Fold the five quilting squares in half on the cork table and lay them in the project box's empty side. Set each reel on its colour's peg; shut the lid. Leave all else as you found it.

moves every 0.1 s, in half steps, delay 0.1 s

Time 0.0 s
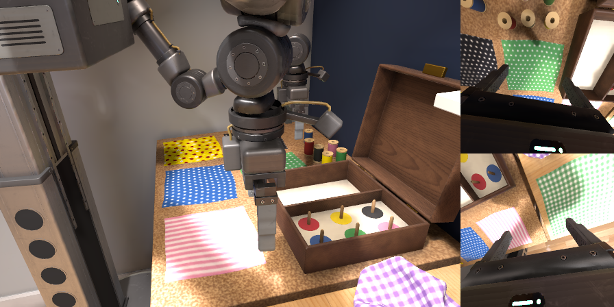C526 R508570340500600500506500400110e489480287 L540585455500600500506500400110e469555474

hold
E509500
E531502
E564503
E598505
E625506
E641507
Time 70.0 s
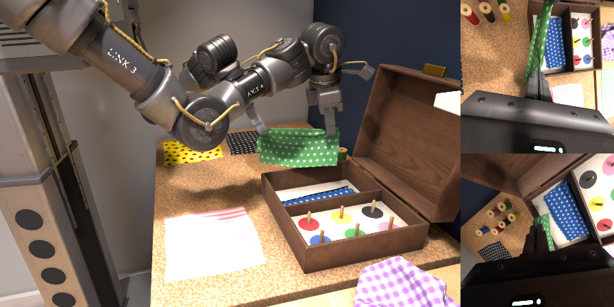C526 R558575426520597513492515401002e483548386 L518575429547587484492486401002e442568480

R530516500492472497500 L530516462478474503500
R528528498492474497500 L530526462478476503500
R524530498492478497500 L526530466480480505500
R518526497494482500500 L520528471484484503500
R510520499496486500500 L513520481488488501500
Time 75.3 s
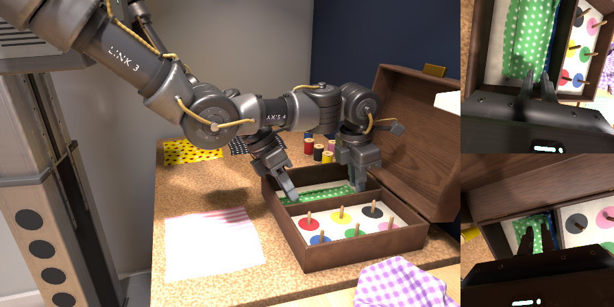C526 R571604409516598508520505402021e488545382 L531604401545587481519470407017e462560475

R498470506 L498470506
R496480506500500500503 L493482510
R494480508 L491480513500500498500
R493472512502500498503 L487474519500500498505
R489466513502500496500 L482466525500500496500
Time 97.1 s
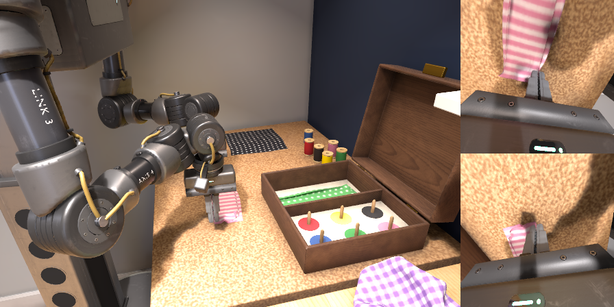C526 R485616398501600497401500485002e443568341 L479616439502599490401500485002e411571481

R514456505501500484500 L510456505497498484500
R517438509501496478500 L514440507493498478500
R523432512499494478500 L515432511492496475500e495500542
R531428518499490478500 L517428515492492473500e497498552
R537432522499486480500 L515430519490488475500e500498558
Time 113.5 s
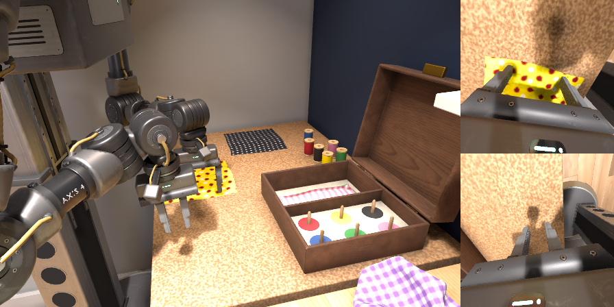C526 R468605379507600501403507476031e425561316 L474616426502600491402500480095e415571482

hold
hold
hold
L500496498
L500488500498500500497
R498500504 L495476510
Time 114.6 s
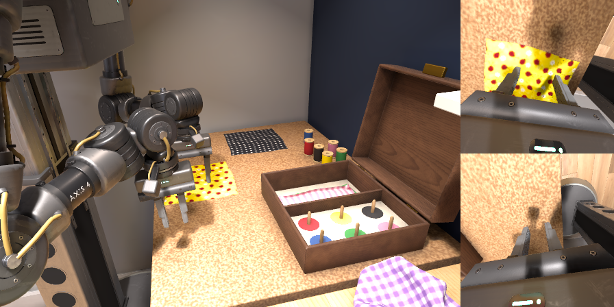C526 R465606386506600501403506477031e427562318 L469610432502599488402500480066e409571484

R471508570498502504500 L448496563
R473508570 L448498561498500500491
R471512570498502504500 L448502561
R471512572498502504500 L448504559500500500492
R471514572498502504500 L450508559
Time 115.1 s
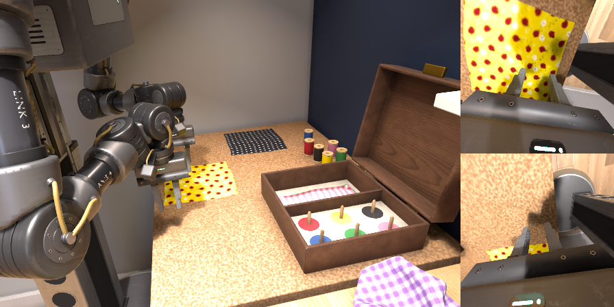C526 R458609405503600498402503479031e435567333 L455609448503599486402500480038e387565494

R473516570498502504500 L452512557502500500496
R476516563 L459514549
R481512553 L466512538
R486508535500500502500 L476510527
R491506521 L485506517
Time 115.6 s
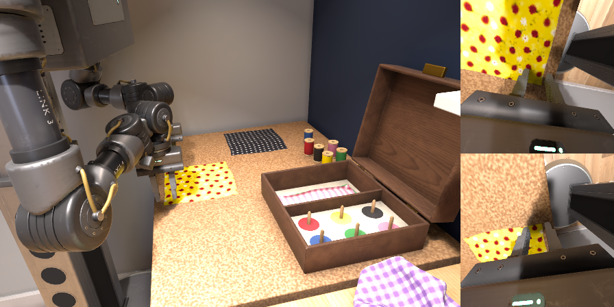C526 R453612419501600497402501479031e436570346 L445612459503599486402500480034e374559500

R495504510
hold
L500500500
hold
hold
R502502502 L500502500496500500500
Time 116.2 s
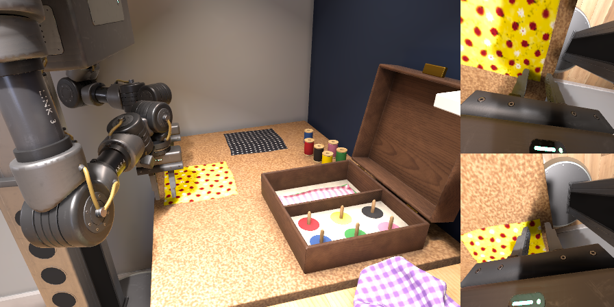C526 R452612420501600497402500479031e436570347 L444612460503599487402500480034e372558500

R502506504 L502506502492500497500
R502514506 L502512502492500497500
R502520504 L502518504494500498500
R502520504 L500518504
R502514502 L500516502
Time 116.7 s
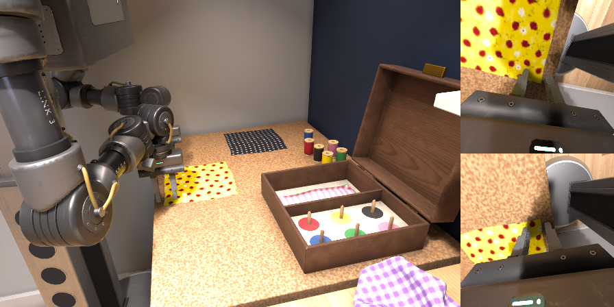C526 R453616421501600497402500479031e435570348 L445615460504598481402500480034e366555483

L500508502
R500504500500500500496 L502504502500500500493
R502504500 Le504504504
R504504500500500500490 L504504502500498500488
R504504500 L504504502
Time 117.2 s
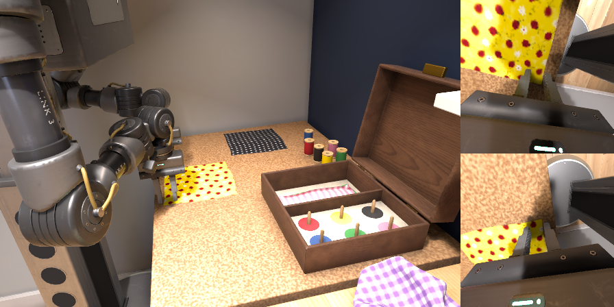C526 R453616421501600497402501480022e435570348 L445616460504598481402501480022e366555483

R502504500498500502493 L502504502500500502493
R504504500
R502504500498500502495 L502504502500500502495
R504504500500500500500
R502504500500500500495 L502504502500500502495
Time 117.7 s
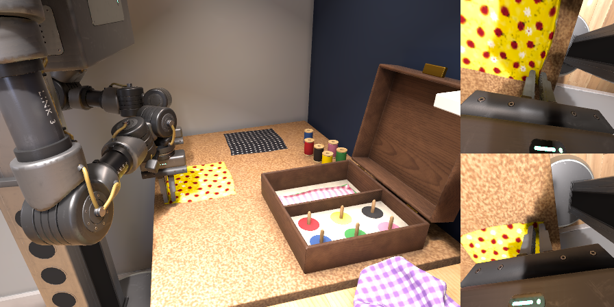C526 R454616421501600497402500480009e435570349 L446616461504598481402500480010e367556483

R504504500 L504504502502500502495
R504504500
L506504502500500500500
hold
L504504500
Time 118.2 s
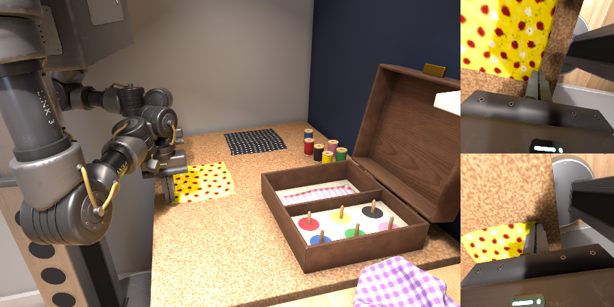C526 R454616421501600497402500480002e435571349 L446616461503598481402500480002e368557483

hold
hold
R504500500 L504498500
R506494500500500498500 L506492500500500498500
R510480503 L510480501500500496500
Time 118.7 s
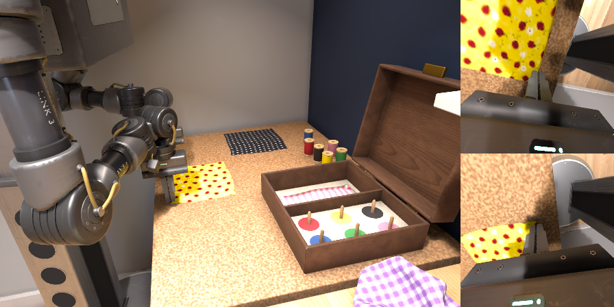C526 R455616421501600497402500480002e435571349 L447615461504598481402500480002e368557483

R512468503500500496500 L512470503502500496500
R518458505500500494500 L518460505502500494500
R528454506501500492500 L528456508502500494500
R540456509501500492500 L538456506500500494500
R548464507500498494500 L546464507502500494500
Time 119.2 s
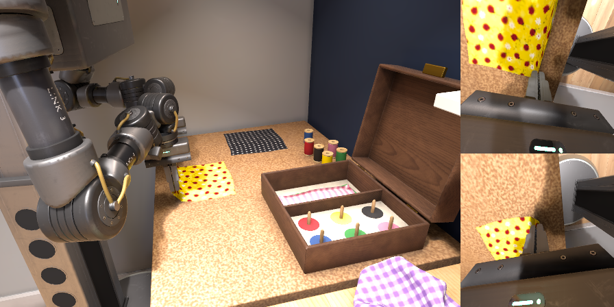C526 R460606423506600497402505480002e442570351 L452606462508598483402505480002e373559491

R554474509 L552474507
R558484510 L555484512
R557492514498500502500 L559492512
R559498512 L559498512500500502500
R559502512498500502500 L561502512500500504500
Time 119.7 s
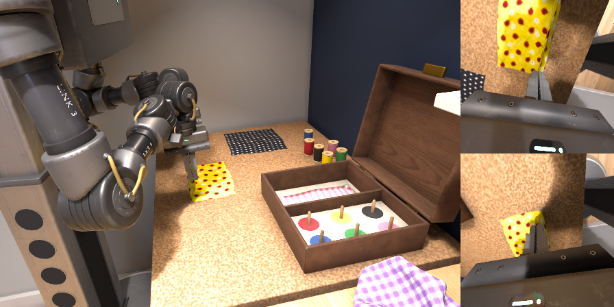C526 R474602425506600497402505479002e446569357 L465602465510598483402506480002e386565487

R559508512498500502500 L559506514500500504500
R557516514498500504500 L557514514500498504500
R555522512498498506500 L553524513502500506500
R551530511497498508500 L549532511501500508500
R546534509497500508500 L546534509499500510500
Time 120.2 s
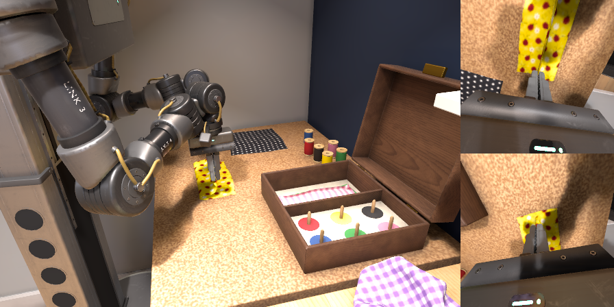C526 R487606428502600495402501478002e448569366 L479607468505599483402501480002e401569482

R536536506497500510500 L538536506497500510500
R526532504497500510500 L528532506497500510500
R516524503499500508500 L518524503499500508500
R510516501500500504511 L510516503500500506511
R508508501500500502500 L506508500
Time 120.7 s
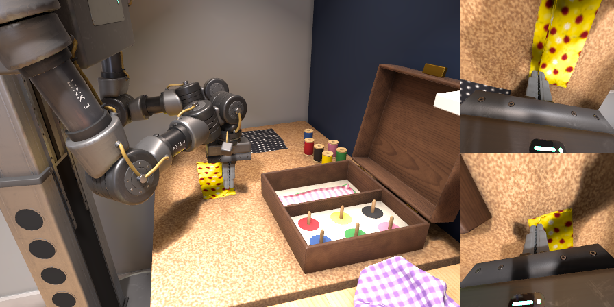C526 R493613429495600494403493478002e448568373 L485613469498598482402494480002e409570479

R508504501500500500520 L504502500500500500520
R510500501 L508500501
R512500503500500500508 L514500503500500500504
R516498503500500496500 L518498503500500496500
R518494505501500492504 L520494505501500492504
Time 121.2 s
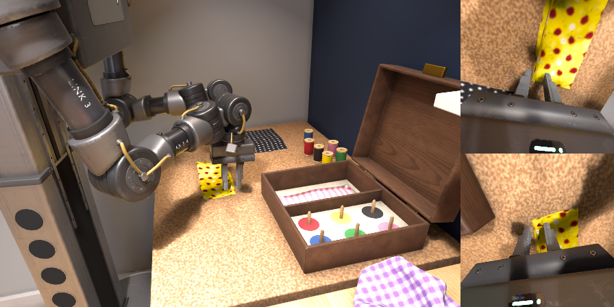C526 R496614430495600494403493478026e449567375 L488614469498598482402494480026e413571478

R520490503503500490500 L518490505503500490500
R518486503503500490500 L516486503503500490500
R514480503503500490500 L512480503503500490500
R508474503503500490500 L508474501503500490500
R498470500503500490500 L498470500503500492500
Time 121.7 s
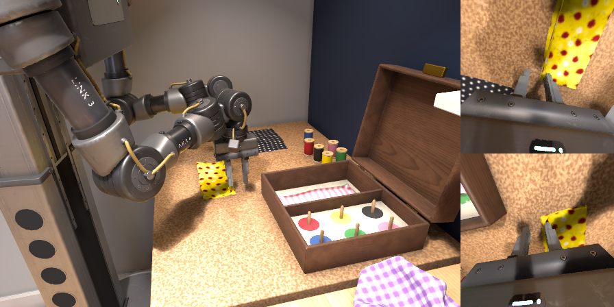C526 R500611430502600495402501478030e452567373 L491611470505598483402501480030e413571479

R490470497 L490470497500500494503
R484478497 L484478497
R482486497 L482488495
R474492494 L474494494
R462494492 L462494492
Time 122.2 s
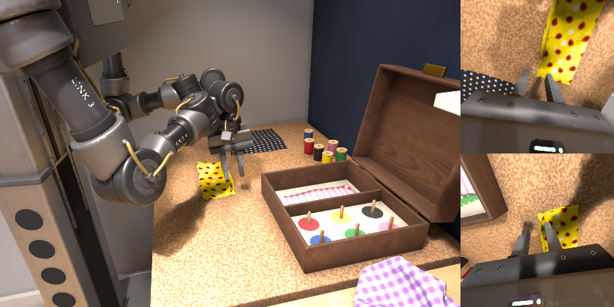C526 R496605430506600496403505478030e453567369 L488605469508598484402505480033e408571481

R447496489500500502500 L449494489500500502500
R437498488500500504500 L437496488500500504500
R433502486 L433502488
R435508486498502504500 L435508488500500504500
R443514488498502506500 L443514486498500506500
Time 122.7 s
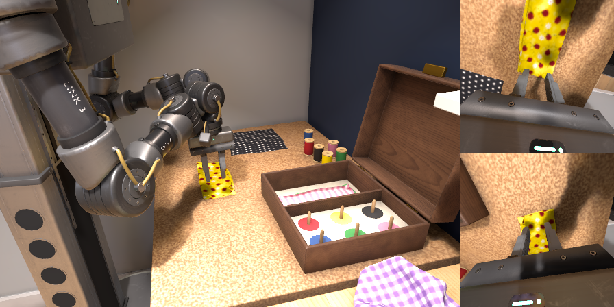C526 R484605427504600496402503478030e449569363 L475605467507598484402503480033e398569483

R452516491 L453516489
R468512494500502504500 L468514492
R480508495 L480510497500500502500
R490506497
L496502500
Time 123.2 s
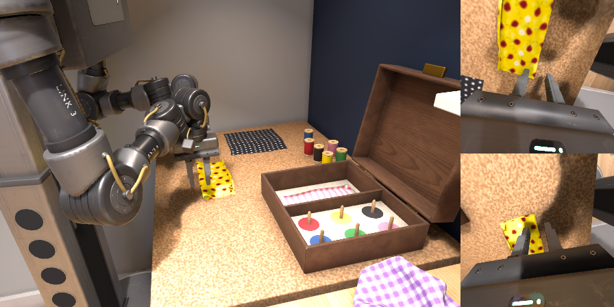C526 R474608425501600495402500480030e444570360 L466608465504598483402500480033e389566483

hold
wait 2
R502500500 L504502500
R506504500 L506504500502500500500
R510510501 L512508503504500500500
R514516501502500500500 L514514503
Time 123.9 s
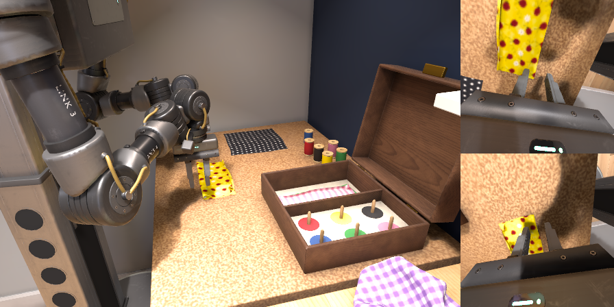C526 R475608425501600495402500480030e444570360 L467608465503599484402500480033e389567485

R514524501 L516522503504500500500
R514530501502500500500 L516528501504500500500
R508530501 L510530501
R504526500 L504526500
R500518500 L500518500
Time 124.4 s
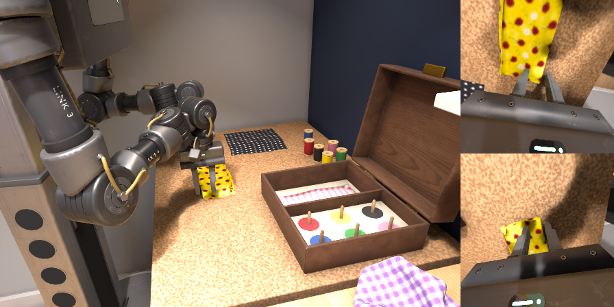C526 R478614425501600496402500480030e441570361 L470614465503599486402500480033e392568486

R500510500 L500512500
R500506500
R500506500500500500496 L500504500500500500494
R502506500 L502504500
R504506500500500502491 L504504500500500502488
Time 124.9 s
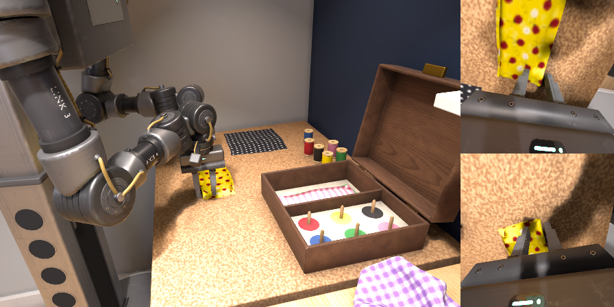C526 R478616425501600496402501480030e441570361 L470616465503599487402501480033e392567485

R506506500 L506504500
R504506500500500502493 L504504500500500502493
R506506500 L506504502
R506506500500500500494 L508504503500500500495
R508506501 L510504503
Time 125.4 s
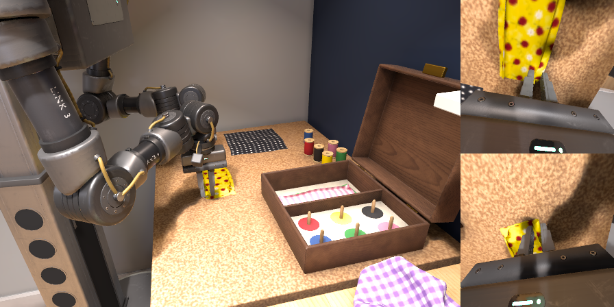C526 R479616426501600497402500480015e440570362 L471616466503599487402500480015e393568484

R508506501498500500495 L510504503500500500494
R510506501 L512504503500500500494
R510506501 L512504503
hold
hold
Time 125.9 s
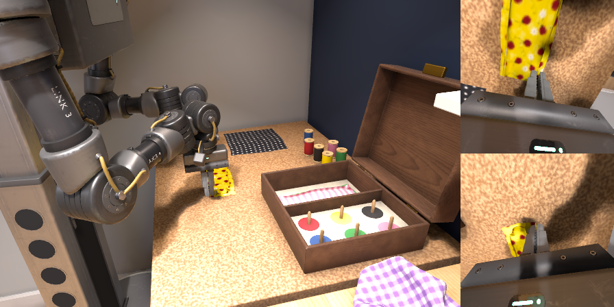C526 R480616426501600497402500480002e441570363 L473616466503599487402500480005e395568484

L504504502500500500490
hold
hold
R506498498500502498500 L504498502500500498500
R508490501500502494500 L506490502500500494500
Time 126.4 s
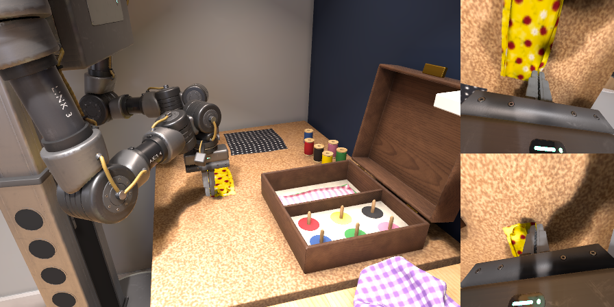C526 R480616426501600497402500479002e441570363 L473616466503599486402500480002e395568483

R512474501501500490500 L510474503499500488500
R514458503501498484500 L512458503497500484500
R522444503501498480500 L516442503495498480500
R530434504501496478500 L522434503496496476500
R542434501501490482500 L526434500496490474500
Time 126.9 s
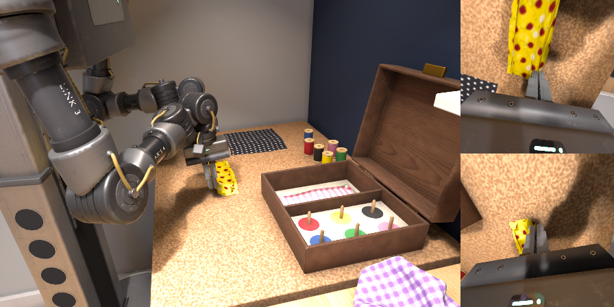C526 R484607427513599498403512479002e452568358 L476607466515598484403511479002e392567483

R548438499501484484500 L526440494496486476500
R554444495501480486500 L527444488495482478500
R561446494501476488500 L525446482495478480500
R565452492499474490500 L527452478493476484500
R566456496499472492500 L528456476491474487500
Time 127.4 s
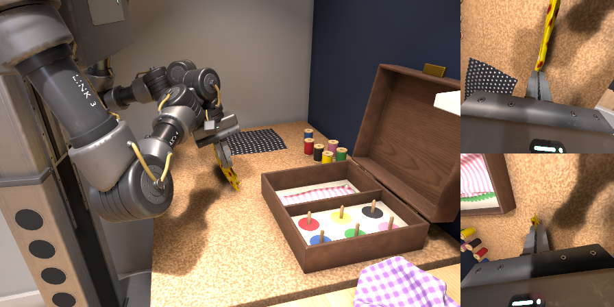C526 R495594426524597501408523467002e459566356 L482594465533593485409527468002e392567492

R568458496498470494500 L530458474489474491500
R570460496498470496500 L532460474488474493500
R570462498498470498500 L534460474484474495500
R570464500498470498500 L536462474484472495500
R570466500498468496500 L534466472484472495500
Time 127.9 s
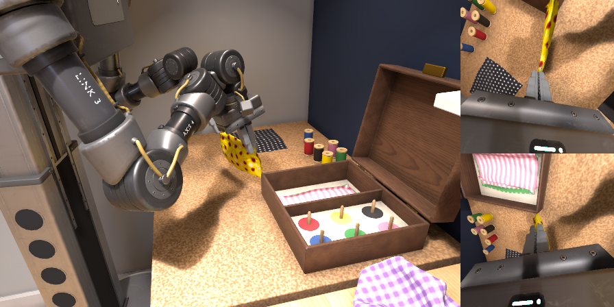C526 R512584425527596506420526446002e462565361 L489584459544589485421530447002e401570494

R572468501498468496500 L536470470486472497500
R570474502498468496500 L536474468486470499500
R568478502498468496500 L536478466486468499500
R566484502498466496500 L536484464488468499500
R564490502498466496500 L536490464488468503500
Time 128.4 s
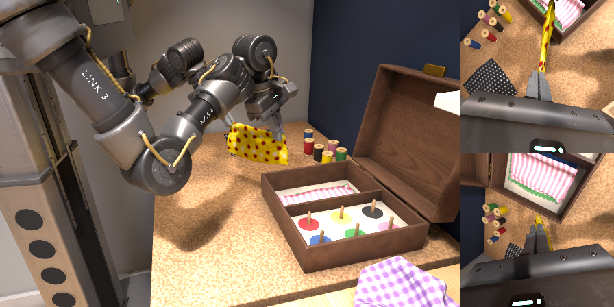C526 R530577426527595513440527425002e466562374 L498576451550586487440524424002e417571489

R562494502496468498500 L534494462486468505500
R558498502494470498500 L533498460484468507500
R552498501494470498500 L532498462483468509500
R548498503492470499500e533476520 L530498462481470509500
R544498503490470499500e539474515 L530498464479470509500
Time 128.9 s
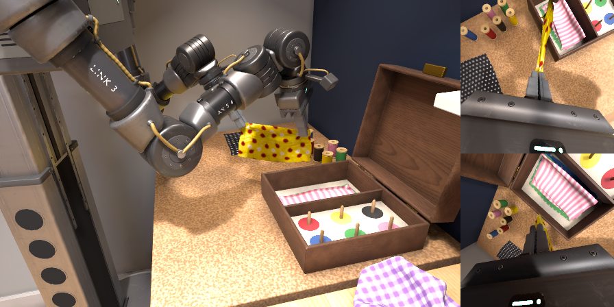C526 R543576426525596517460526412002e470558382 L506575443549587490459513410002e428571484

R544498503490472499500e539472511 L530500464478472507500
R540498501490474499500 L530500464478472507500
R540498501490474499500 L528498464478472505500
R538498500490474499500 L530498462476472502500
R536500500490472497500 L532500462476472502500
